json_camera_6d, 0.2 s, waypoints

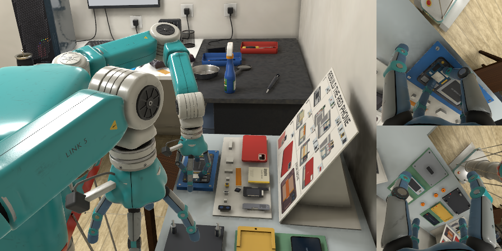R -64 157 589, 5 89 45, 2 -45 89, 126, tips 0 -73 123, 72 0 123, 0 72 123, -72 0 123. L 17 138 1193, 5 89 45, -99 -2 15, 23, tips 0 18 123, 77 0 121, 0 -18 124, -77 0 121. Base. Camera 687, -5 -89 -45
{"right": {"position": [-0.064, 0.157, 0.589], "rotation": [-0.999, 0.032, 0.043, 0.024, -0.451, 0.892], "gripper": 0.126, "thumb": [0.000, -0.073, 0.123], "index": [0.072, 0.000, 0.123], "middle": [0.000, 0.072, 0.123], "ring": [-0.072, 0.000, 0.123]}, "left": {"position": [0.017, 0.138, 1.193], "rotation": [-0.145, 0.448, -0.882, -0.988, -0.018, 0.154], "gripper": 0.023, "thumb": [0.000, 0.018, 0.123], "index": [0.077, 0.000, 0.121], "middle": [0.000, -0.018, 0.124], "ring": [-0.077, 0.000, 0.121]}, "base": [0.000, 0.000, 0.000]}

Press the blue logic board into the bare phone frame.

{"right": {"position": [-0.064, 0.157, 0.589], "rotation": [-0.999, 0.032, 0.042, 0.024, -0.451, 0.892], "gripper": 0.126, "thumb": [0.000, -0.073, 0.123], "index": [0.072, 0.000, 0.123], "middle": [0.000, 0.072, 0.123], "ring": [-0.072, 0.000, 0.123]}, "left": {"position": [0.016, 0.148, 1.198], "rotation": [-0.145, 0.448, -0.882, -0.988, -0.021, 0.151], "gripper": 0.009, "thumb": [0.000, 0.008, 0.119], "index": [0.076, 0.000, 0.121], "middle": [0.000, -0.003, 0.117], "ring": [-0.076, 0.000, 0.121]}, "base": [0.000, 0.000, 0.000]}
